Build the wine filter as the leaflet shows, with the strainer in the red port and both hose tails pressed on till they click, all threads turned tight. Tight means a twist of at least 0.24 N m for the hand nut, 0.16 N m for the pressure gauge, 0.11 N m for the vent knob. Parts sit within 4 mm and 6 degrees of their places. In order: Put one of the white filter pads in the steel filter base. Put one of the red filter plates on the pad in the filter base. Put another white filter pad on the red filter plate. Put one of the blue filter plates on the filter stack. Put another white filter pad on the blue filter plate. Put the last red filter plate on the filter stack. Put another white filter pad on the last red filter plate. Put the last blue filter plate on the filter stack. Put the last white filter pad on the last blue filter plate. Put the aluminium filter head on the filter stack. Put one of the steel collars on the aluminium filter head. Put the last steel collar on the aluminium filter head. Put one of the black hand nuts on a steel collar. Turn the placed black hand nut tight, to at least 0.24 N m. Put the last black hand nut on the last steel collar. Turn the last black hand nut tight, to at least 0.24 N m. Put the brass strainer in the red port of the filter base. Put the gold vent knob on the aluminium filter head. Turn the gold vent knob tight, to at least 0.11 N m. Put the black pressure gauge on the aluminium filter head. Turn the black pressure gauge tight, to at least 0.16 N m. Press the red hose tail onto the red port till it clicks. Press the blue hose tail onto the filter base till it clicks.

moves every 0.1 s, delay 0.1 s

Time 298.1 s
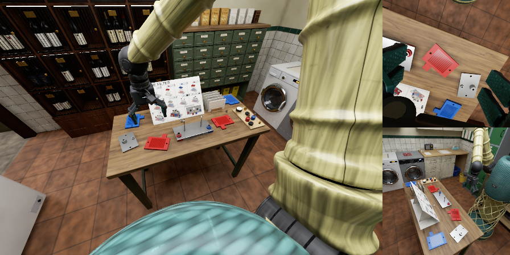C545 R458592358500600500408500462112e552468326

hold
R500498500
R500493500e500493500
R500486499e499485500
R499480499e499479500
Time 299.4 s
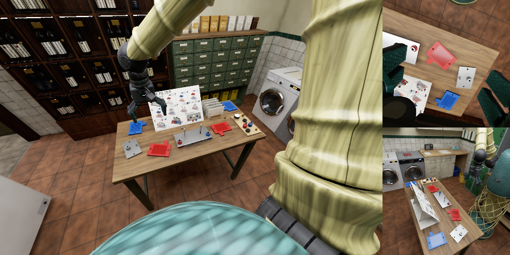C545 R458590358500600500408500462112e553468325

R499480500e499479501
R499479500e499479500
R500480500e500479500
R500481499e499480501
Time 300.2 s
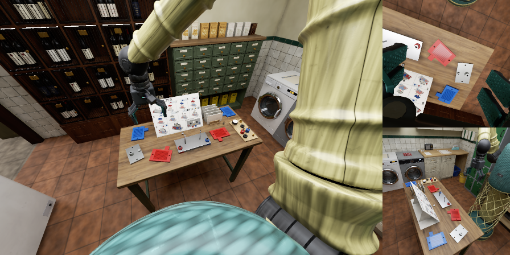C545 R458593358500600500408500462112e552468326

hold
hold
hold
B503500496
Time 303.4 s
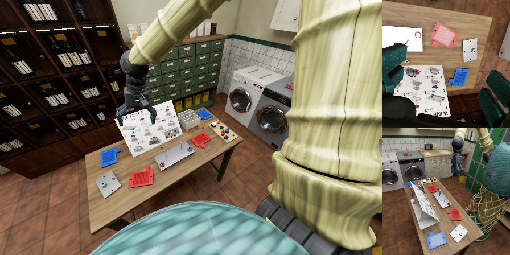C545 R443594352476596486411472465112e554472332

R465493494491505520500e511516520
R464491498491507521500e511518521
R464488503492509522500e512520522
R465486509493511522500e514523523
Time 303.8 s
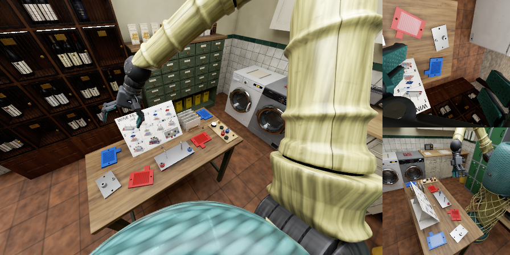C545 R428591350449583478420444477112e557478340

R468485515494513521500e514524524
R472485522495515520500e515526525
R477487529495518518500e515528525
R483490536495521516500e516530524
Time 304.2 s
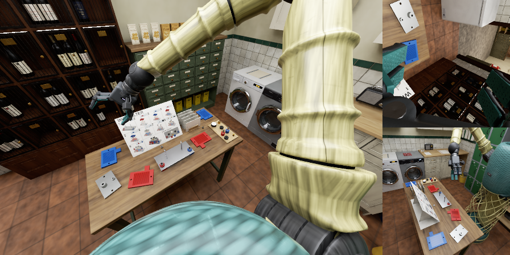C545 R415585357424563485437422496112e561487349

R490495542496523513500
R497501546496524510500e517532523
R505508548496525506500e518534523
R514516550496526502500e518534521
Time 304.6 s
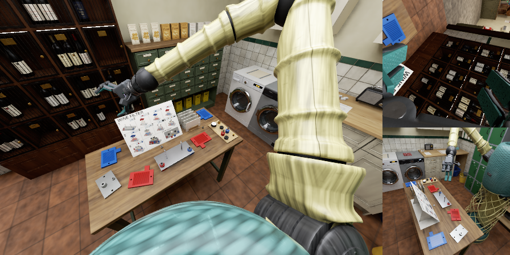C545 R412584375413549509453414520112e567499358

R522523551496526498500e518534519
R529528554496526494500e517535518
R537532563497525490500e517535517
R545535573498524487500e516534515
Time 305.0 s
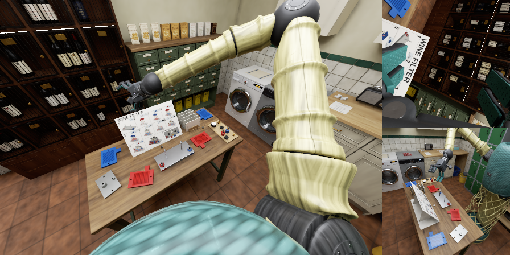C545 R422594398425555536461418542112e574512366

R552537578498521484500e515533513
R558538575497519482500e514532512
R561539567494516481500e513530510
R563540555492513481500e512528508
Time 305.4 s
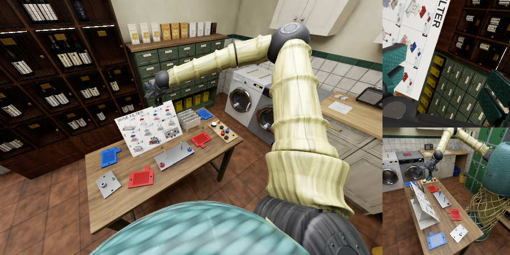C545 R444610429452571552457430557112e581526371

R563540545490510481500e512527507
R561538534488508483500e511525506
R559537526487507485500e510524505
R555534518486505487500e511522503
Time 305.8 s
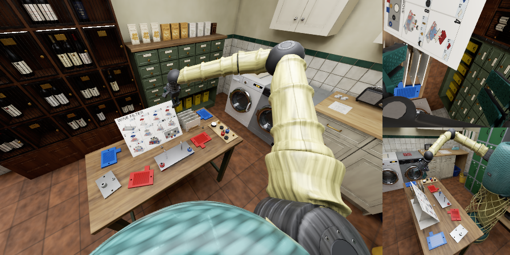C545 R471627447479588543450453573112e586538374

R551531512485503488500e509521503
R546527507485501490500
R541524503486500493500
R535520501487500495500
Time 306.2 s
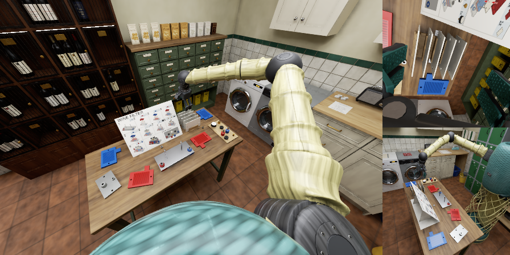C545 R492639452494597523447477582112e590547375

R530517499488500496500
R524513498490499497500
R519510497491499497500
R515507498493499498500
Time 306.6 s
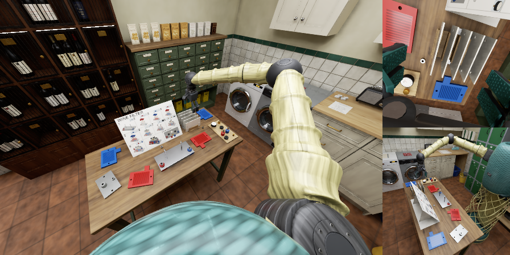C545 R504647451499600507446494584112e594552376

R510504498496500499500
R506502498498500500500
R501501499499500500500
hold
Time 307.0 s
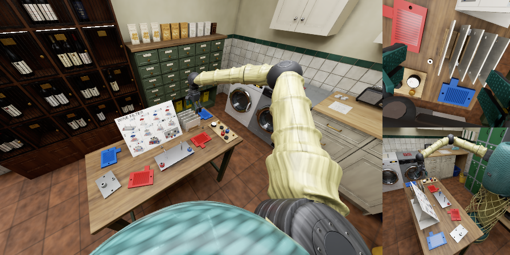C545 R508648451500600501445499584112e595554376

hold
hold
R500499499
hold
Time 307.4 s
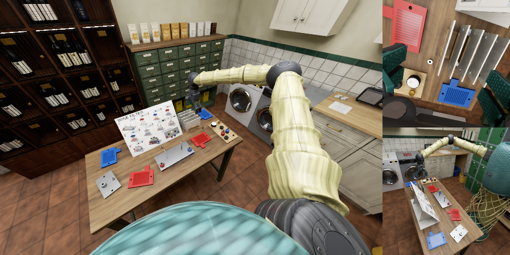C545 R508648451500600500445500584112e594554376

R500499499
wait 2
R499504499500500500481
R499510499500500500460
R499520500500500499460
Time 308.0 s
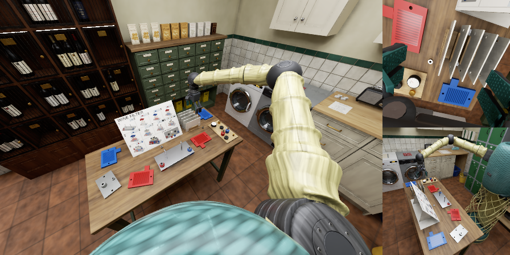C545 R508649451500600500445500584111e594554376

R499528500500500499460
R499532500500500500460
R500531500500500500460
R500523500
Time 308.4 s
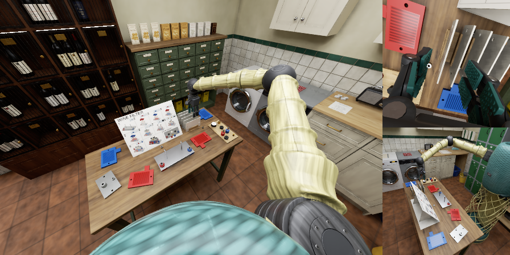C545 R508660451501600500445500584046e592559377

R499515499
R499507499
R499503499e501504500
Re502505500
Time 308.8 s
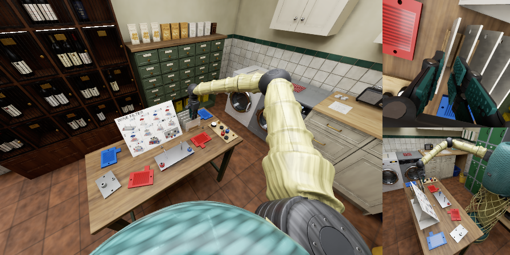C545 R508668451501600500445500584018e591562378

hold
hold
hold
R500503499
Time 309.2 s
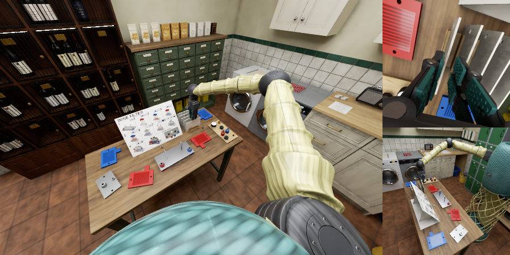C545 R508668451501600500445500584018e591564378

R500507499
R500514498
R499519499
R499520499
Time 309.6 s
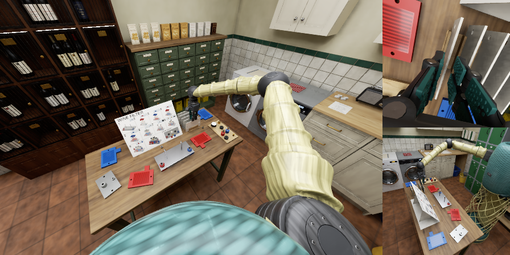C545 R508672450501600500445501584018e591565379

R499516499
R500510500
R500504500
R500501499
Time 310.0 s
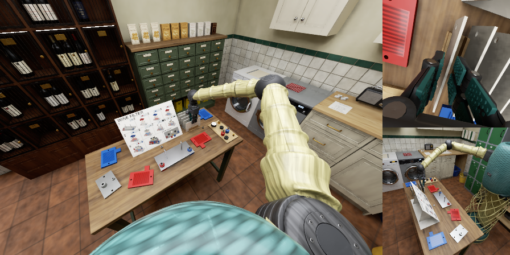C545 R508679451501600500445501584018e589569379

R500500499500500500482
hold
hold
hold
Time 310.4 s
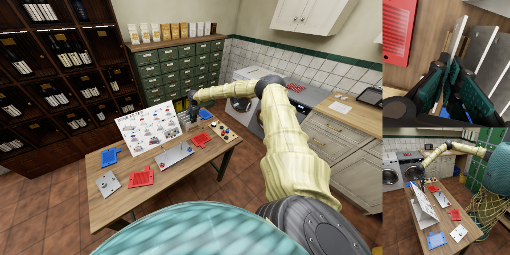C545 R508679450501600500445501584003e589569379

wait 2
R499497500
R499493499
R499486499
R500480499
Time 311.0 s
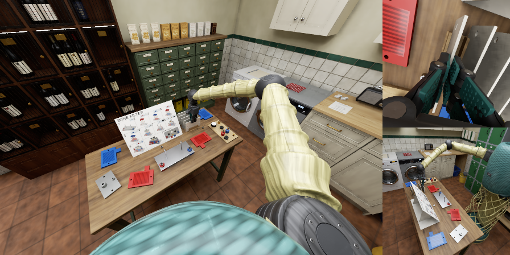C545 R508678450501600500445500584003e589568379

R499474498501500501500
R497473494502500502500
R494474484506500504500
R491477473511500507500
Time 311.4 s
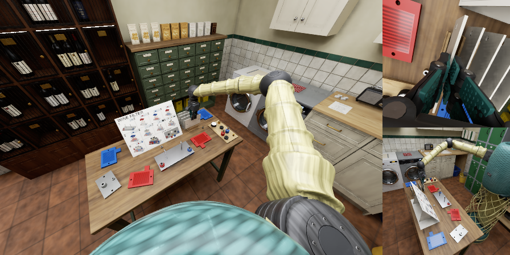C545 R507668449499600502445498584003e593563378

R486481461517499511500
R483484452520499513500
R482489450520499514500
R483493453518499514500
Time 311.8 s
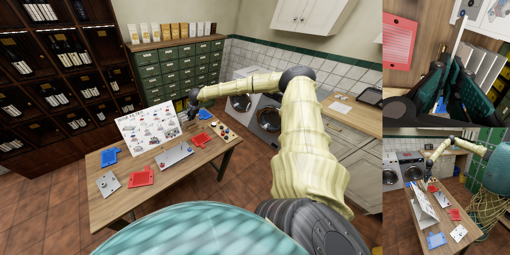C545 R502660434486596525447471580003e608556370

R484496455517499513500
R484498456517500513500
R484499457518500513500
R484502458518499512500
